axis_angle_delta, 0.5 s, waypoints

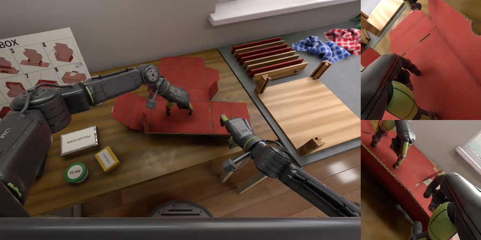R 396 -164 841, 36 11 -93, 88 29 38, 29, tips 16 16 107, 16 78 108, 6 44 74, -10 40 66, -21 39 60. L 505 2 817, 1 0 -100, 1 100 0, 51, tips 16 -1 125, 15 -91 125, 6 -43 73, -10 -40 64, -21 -39 59. Base. Head 0 57. Camera 89 -1 1408, 54 0 -84, 0 -100 0

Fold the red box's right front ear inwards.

right position: 3.5 0.8 1.6; rotation: -0.18 0.44 0.88 16.2; gripper: 3.0; thumb: 0.0 0.0 0.0; index: 0.0 0.0 0.0; middle: 0.0 0.0 0.0; ring: 0.0 0.0 0.0; little: 0.0 0.0 0.0
left position: -0.3 0.3 -1.4; rotation: 0.97 0.22 -0.13 1.4; gripper: 5.5; thumb: -0.1 0.2 0.0; index: 0.1 -0.4 0.0; middle: 0.0 0.0 0.0; ring: 0.0 0.0 0.0; little: 0.0 0.0 0.0
base: 0.0 0.0 0.0
